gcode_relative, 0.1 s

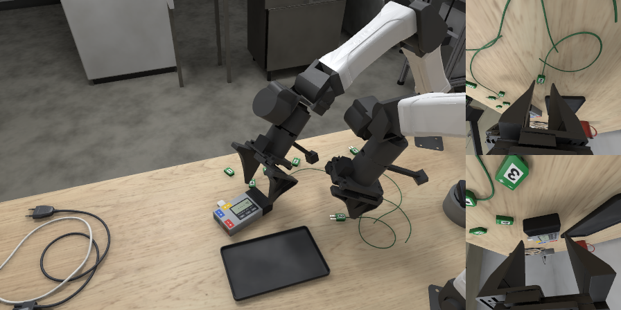R 440 99 47, 39 55 -74, -82 57 0, 75. L 241 91 37, 35 11 -93, -29 96 1, 30. Camera 321 612 627, 24 -70 -67, -95 -30 -3

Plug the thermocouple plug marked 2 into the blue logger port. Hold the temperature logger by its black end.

T1 G91 G1 X0.4 Y0.4 Z0.0 A0.0 B0.0 C0.0 S74.7
T2 G91 G1 X1.1 Y0.1 Z-0.1 A0.1 B-0.3 C0.1 S27.5
